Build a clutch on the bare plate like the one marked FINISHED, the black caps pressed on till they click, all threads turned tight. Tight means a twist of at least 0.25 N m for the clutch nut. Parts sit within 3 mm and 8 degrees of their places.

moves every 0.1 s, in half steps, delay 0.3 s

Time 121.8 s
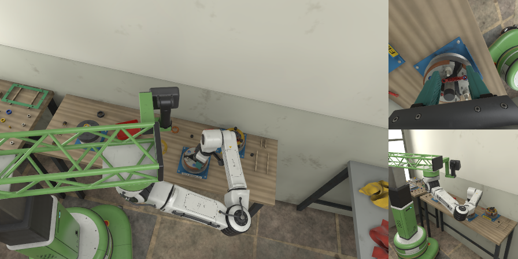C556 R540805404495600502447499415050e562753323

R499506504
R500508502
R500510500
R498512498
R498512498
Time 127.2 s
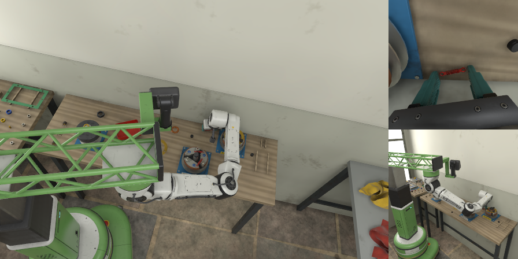C556 R554823464496593535401500488050e557768361

R498502500500498500495
hold
R496492497500498500500
R495474493498494500500
R485450476494476497500
R471432449488450496500
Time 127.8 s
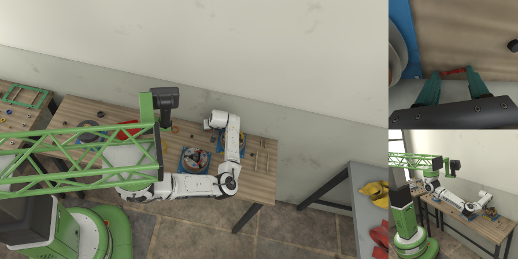C556 R553823464496593535401500487050e557768361

R456428427485428494500
R449430414483414492500
R448436410482408487500e521448479
R448442408482408485500
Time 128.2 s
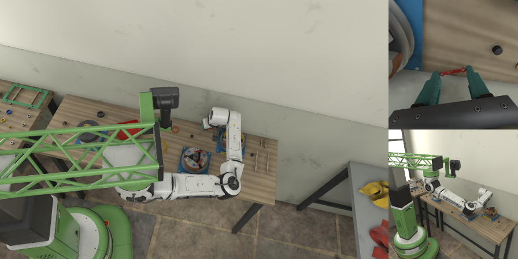C556 R549812457490595529407501464050e562760357

R450450408486408484500
R452458408490408482500
R452470410493408479500
R454482413497408477500
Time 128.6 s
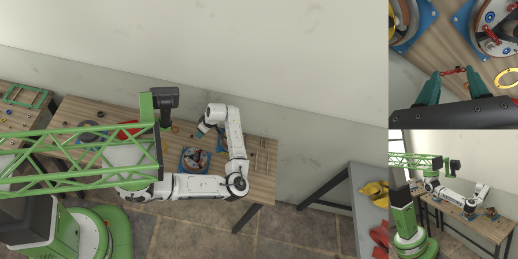C556 R539800439488599509447502415050e566749353

R457504419501412480500
R461532430502422484500
R471550449502444488500
R484550473501472494500
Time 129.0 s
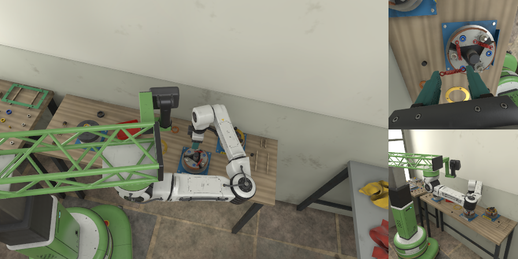C556 R528795419502600502518502402050e568741345

R493536491500490498500
R498516498
hold
R500500500
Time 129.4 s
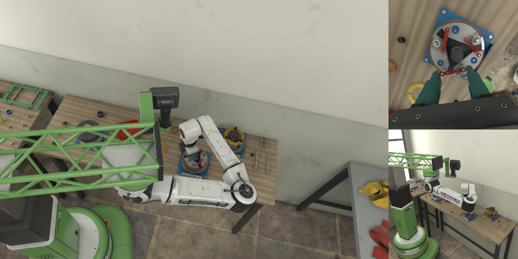C556 R524804412506600504543501410050e567744341

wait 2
R502500502
R502504502502502500500
R500508502
R500510500
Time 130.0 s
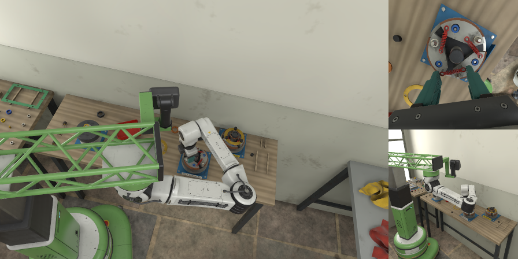C556 R524805412507600504544501410050e567744341

R500510500
R500510500e498510498
R500508500e496512501
R500506500
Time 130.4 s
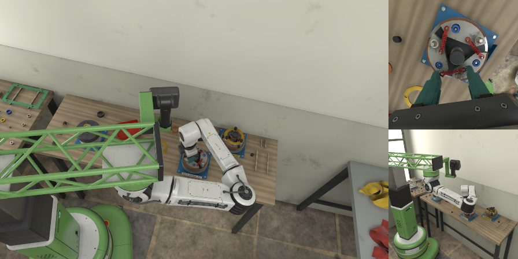C556 R524807412506600505543502410050e567746340

R498502500
R496502497
hold
hold
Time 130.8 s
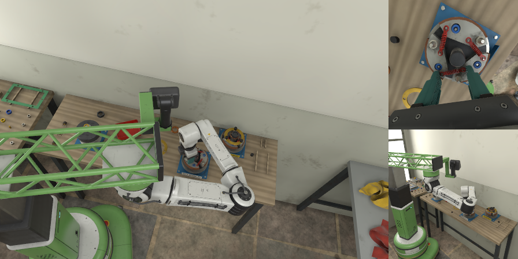C556 R525809412506600505543502410050e566747340

hold
R500500500500500500510
R500500500500500500507
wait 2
R500492500
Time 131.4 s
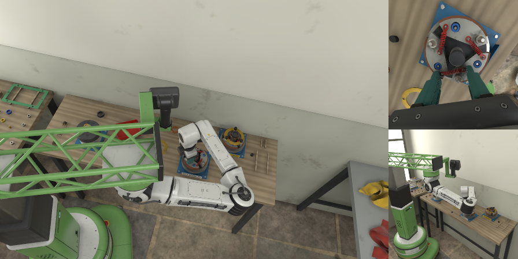C556 R524809412507600505543502410050e566747340

R500476500500498500500
R504456503497486504500
R511438510490464513500
R520438513483444520500
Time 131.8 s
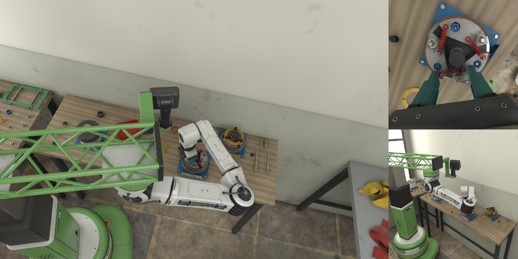C556 R524807412507600505543502410057e567746340

R528454516479430523500
R532476515475424523500e502480547
R534492515471422518500
R533506513470422514500e500460575
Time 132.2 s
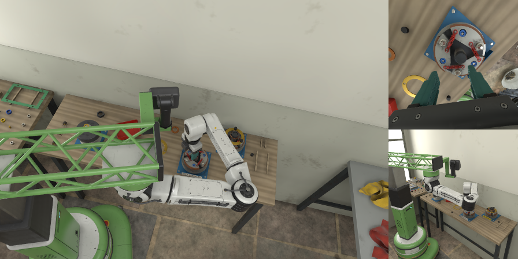C556 R527796414496600497567500426057e568737344

R533516511470428510500e497450576
R529522510477444505500e492456572
R519528507486464502500e495470550
R512524504492480501500e494490529
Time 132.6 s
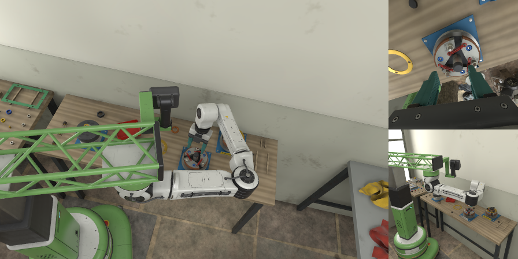C556 R535796417493595469598500478057e568730358

hold
R500504500
hold
hold
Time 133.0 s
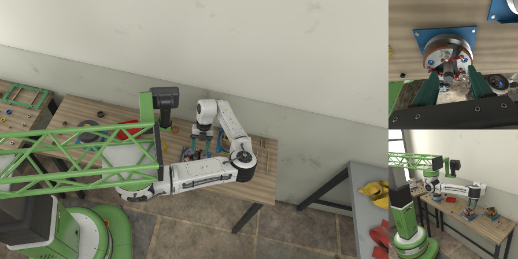C556 R538800418498592461600501496057e567727365

R502510500500498498500
R502522502502496498500
R500528502
R500528500
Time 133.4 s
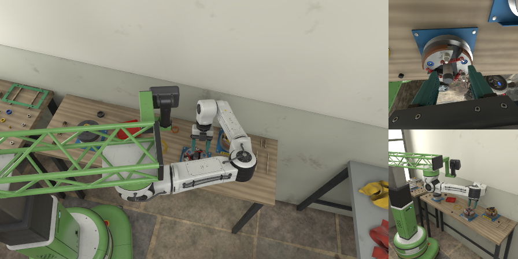C556 R538801418498592461600500496057e567728365

R500522500
R500514500
hold
hold
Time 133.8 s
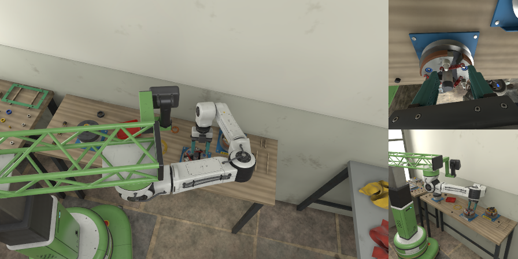C556 R538807418499593462600500498057e567731366

hold
R500500500500500498489
hold
hold
hold
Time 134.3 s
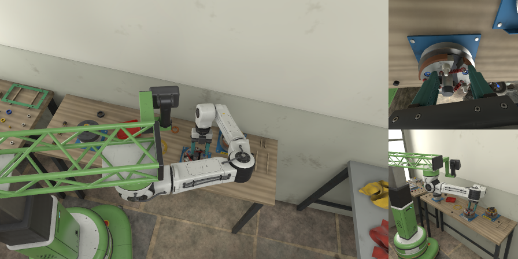C556 R538808418499593462600500498057e566731366

hold
hold
R500500500500500500495
hold
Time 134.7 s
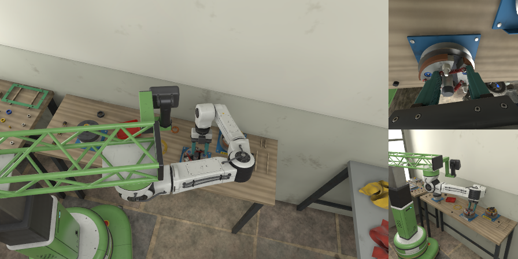C556 R538808418500593462600499498050e566731366

R500500500504500501500
R500500500514500500500
R500500498524500499500
R500500498533502499500
R500500500535502499500
R500500500535500499500
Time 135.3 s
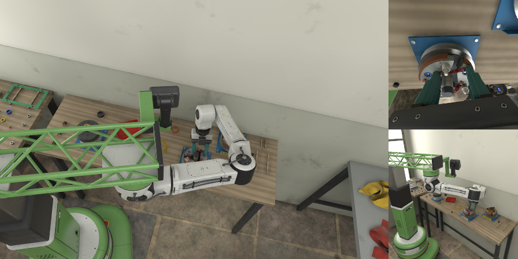C556 R538808418500596471600499498050e568731361

R500502502526498500500
R500502502512500500500
hold
R500500502
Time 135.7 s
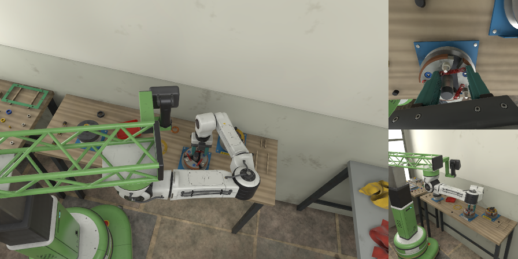C556 R538808418501600494600499497050e569732347

R500500502
hold
hold
R500500502502500500510
R500500502502500500507
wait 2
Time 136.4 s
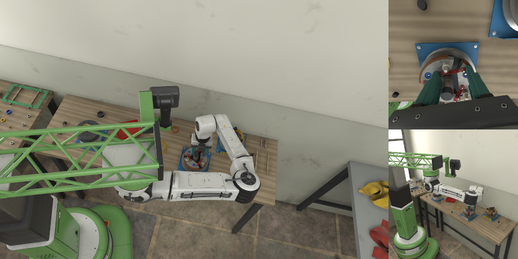C556 R538808419501600494600499497050e569733347

R498490500
R496472499
R477456507500498500500
R445448518500494500500
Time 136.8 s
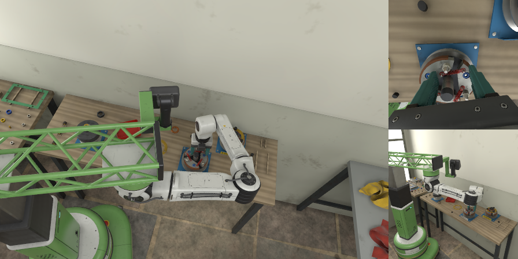C556 R538808419501600495600499497057e569732347

R415460530502490500500
R398484534504490501500
R392510535504490501500
R390528537504490501500
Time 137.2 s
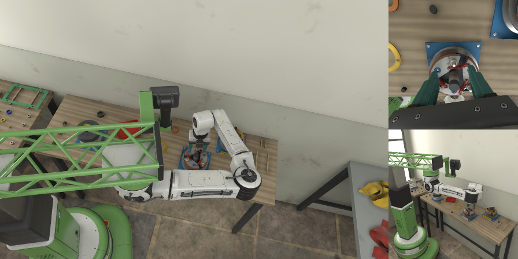C556 R531800422501600496600499500057e569728354

R398544534502490502500e471544593
R413552528502492502500e469548578
R436554521502494502500e474544555
R462546513502496500500e484536530
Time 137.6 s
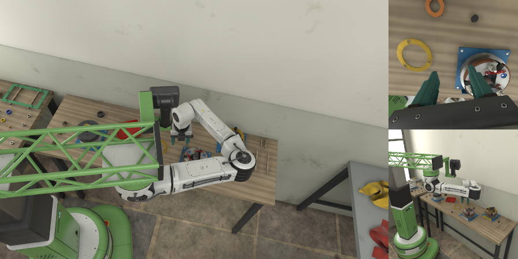C556 R508803429501600498600499507057e564733374

R485532506502498500500e490522513
Re498508502
R500502500
hold
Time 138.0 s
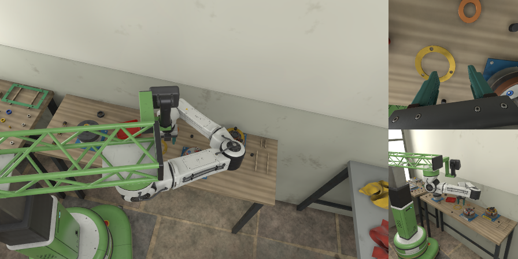C556 R497813433500600499599500511057e560741382

hold
R500516500500500500471
R500534502
R500542502
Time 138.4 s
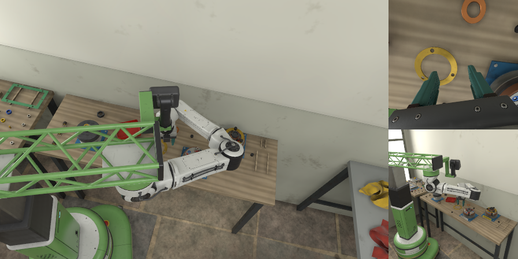C556 R497814433500600500599500511057e560741382

R502540502
R502530500
R500520500
R500508500
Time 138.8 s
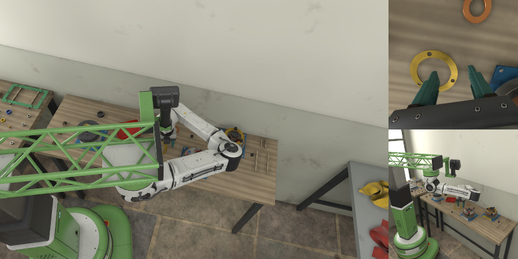C556 R497822433500600499599500511053e559745382

hold
hold
R500500500500498500480
hold
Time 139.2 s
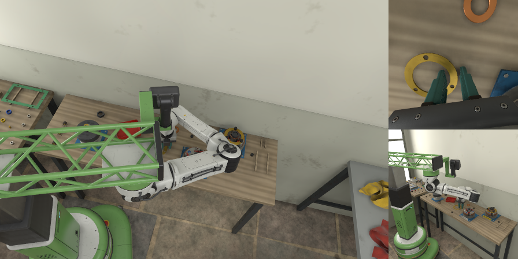C556 R497824434500600500599500511028e559746382

hold
hold
hold
hold
R498496498
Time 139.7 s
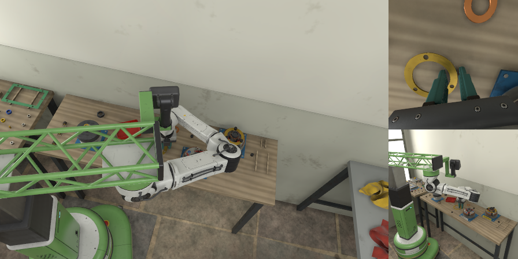C556 R497824434500600500599500512017e559746382

R500480498
R504458499500502500500
R521434491500504500500
R541416480500506500500
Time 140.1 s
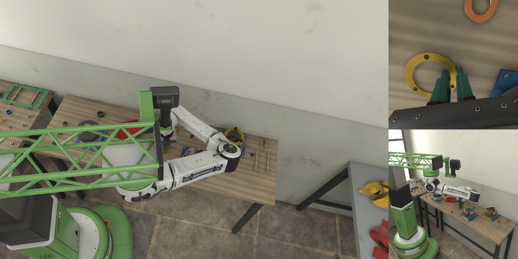C556 R497823433500600500599500512017e559746382

R567416471500510500500
R582428463500512500500
R593444457500512500500
R599456453500514500500
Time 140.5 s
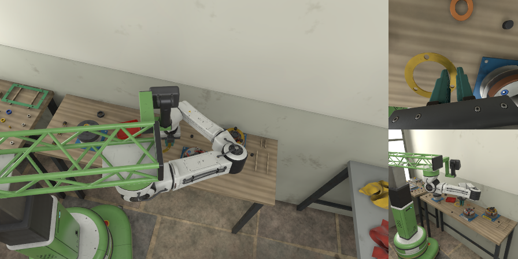C556 R505807430500600500600500508017e564735373

R604470452498514500500
R606482452498514500500
R599498455500514500500e499502407
R586514460500514500500e497510419
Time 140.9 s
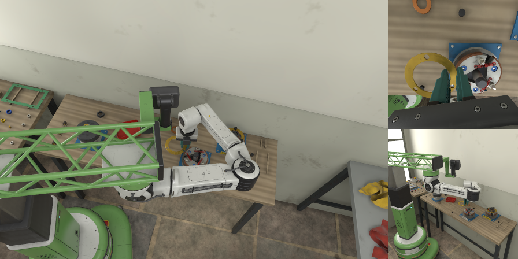C556 R526798420500600500600500498017e569727351

R558526472
R532528484500504500500
R511518495
hold
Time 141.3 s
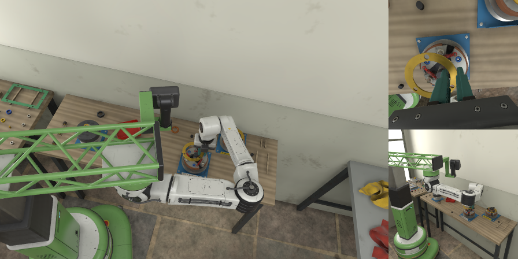C556 R543800412500600499599500489017e569728335

hold
hold
R500498500
R500500500
R500502502
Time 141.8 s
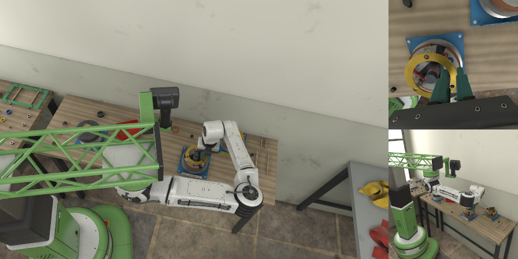C556 R545803411500600500599500489017e568729334

R500504502500498500500
R500508502
R500510500
R500510500
R500510500
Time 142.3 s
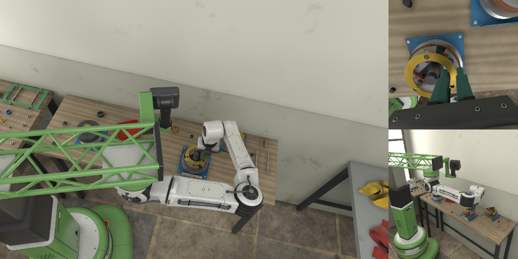C556 R545804412500600500599500490017e568730334

R500512500
R500510500
hold
hold
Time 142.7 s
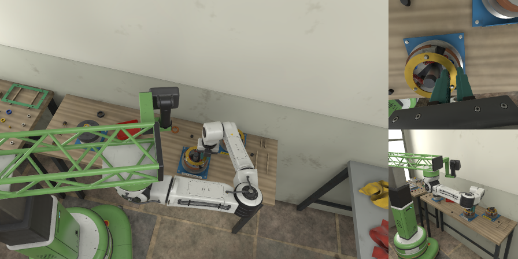C556 R545806412500600500599500490017e568731334

R500498500
hold
hold
hold
R500500500500500500510
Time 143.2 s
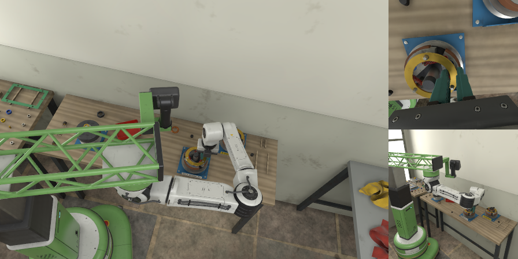C556 R545807412500600500599500490017e568732334

R500500500500500500507
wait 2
R500496500
R498484500
R498470500
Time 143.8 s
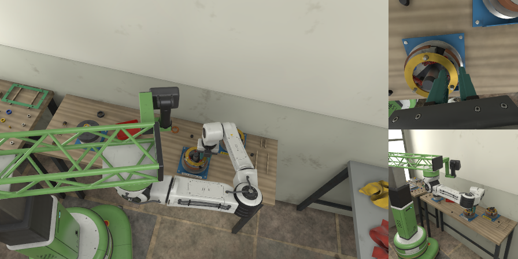C556 R545807412500600500599500490027e568732334

R500464500
R500468500
R500482500
R500494500
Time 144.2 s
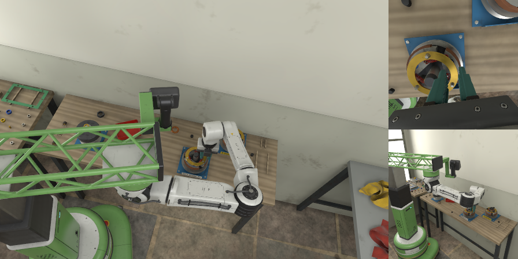C556 R545803412500600500599500490024e568729334

hold
hold
hold
Re499528494
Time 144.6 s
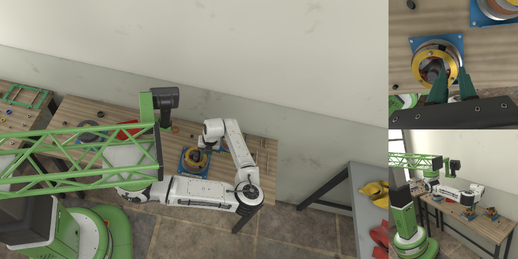C556 R545799412500600500599500490024e569727334

Re495558493
Re493568493
Re490566497
Re490558499
hold
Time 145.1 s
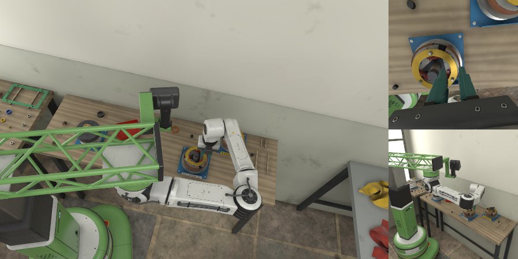C556 R545799412500600500599500490024e568736333

hold
hold
R488486500500500500523
R469474502e502496512
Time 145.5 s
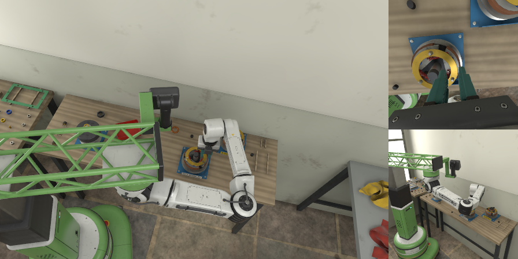C556 R545800412500600500599500490024e566744332

R435476505e504500529
R402486508e503508551
R382492508
R378496509
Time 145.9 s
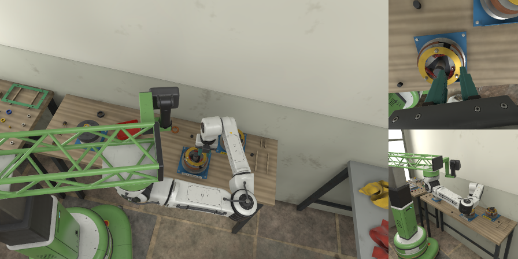C556 R538796412500600500599500490036e567743335

R378502509
R378506509e491492610
R378508507e481488621
R378508507
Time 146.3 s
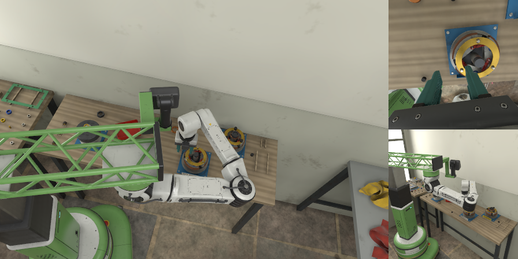C556 R513795414500600500599500490047e567745352

R378508509
R378510509
R378512509
R378514509
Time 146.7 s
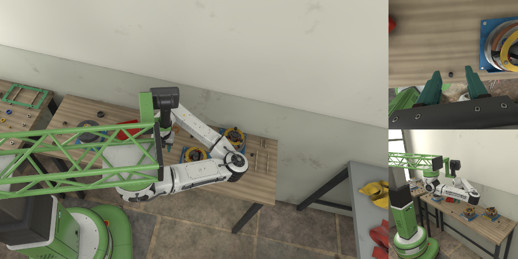C556 R488797416500600500599500490047e561745378

R378514509e405514618
R378516507e397492613
R380518509e391494600
R382520510
